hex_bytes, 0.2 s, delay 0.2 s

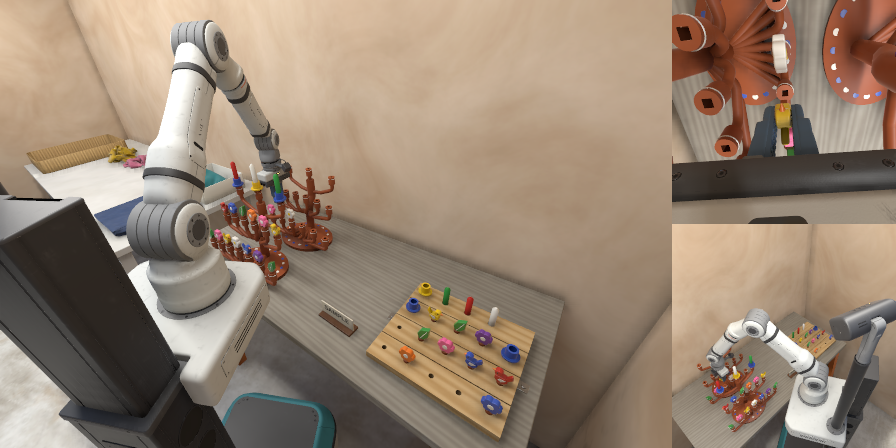R -254 498 1005, 1 100 0, -62 1 -78, 14. Base. Camera 667, -4 53 85, 100 8 0

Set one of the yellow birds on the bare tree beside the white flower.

800800800800800800FF0800800800
